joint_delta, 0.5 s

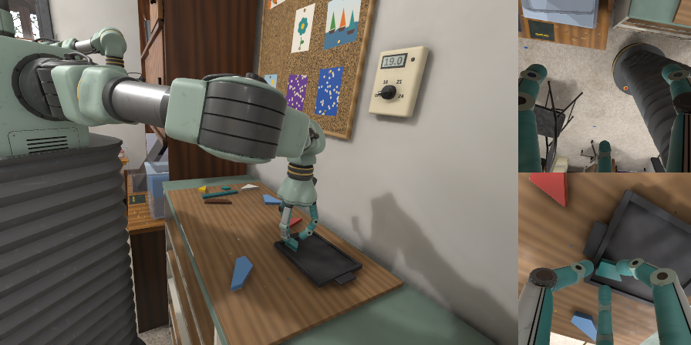R joints 99 100 -110 103 -123 95 -76, 284 -597 57, 0 0 -100, -64 -77 0, 33, tips 0 -24 147, 21 13 147, -21 13 147. L joints 109 40 -82 113 -114 128 -60, 417 175 296, 0 0 -100, 0 -100 0, 142, tips 0 82 147, 71 -41 147, -71 -41 147. Torso joints 398. Base. Camera -256 -720 374, 88 37 -29, 41 -91 8

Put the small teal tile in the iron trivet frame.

R482373535578501524558499t500501500i500500500m501500500 L500500500499500500500500 B500500500
